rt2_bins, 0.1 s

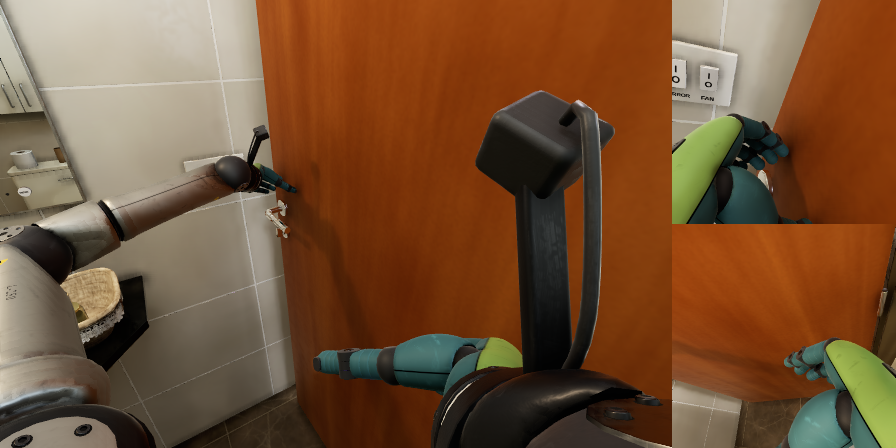R 270 141 1256, 9 79 -60, 84 -38 -38, 96, tips 15 -12 123, 21 106 124, 4 106 125, -13 107 122, -28 104 102. L 593 689 1156, 80 -13 -58, -18 -98 -2, 64, tips 15 -7 125, 20 -87 125, 4 -87 125, -12 -87 122, -27 -89 109. Camera 116 61 1477, 64 59 -50, 68 -74 0

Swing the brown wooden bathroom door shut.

0 128 128 128 128 128 128 0 128 128 128 128 128 128 128 128 128 128 128 128 128 128 128 140 125 127 128 128 124 83 128 128 128 128 128 128 128 128 128 128 128 128 128 128 128
